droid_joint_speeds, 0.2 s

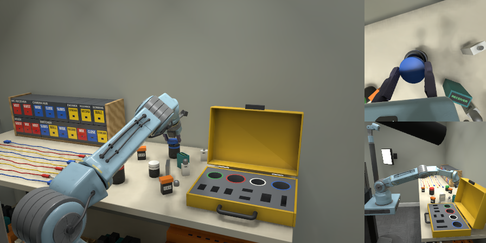R joints 12 67 44 50 139 -56 44, 845 44 93, 50 0 -87, -1 -100 0, 52. Torso joints 490. Base. Camera -336 -465 544, 89 37 -27, 38 -93 -2

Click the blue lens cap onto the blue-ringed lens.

[-0.05, 0.09, 0.03, -0.20, 0.03, -0.08, -0.08, 0.40, 0.000, 0.000, 0.000, 0.00]
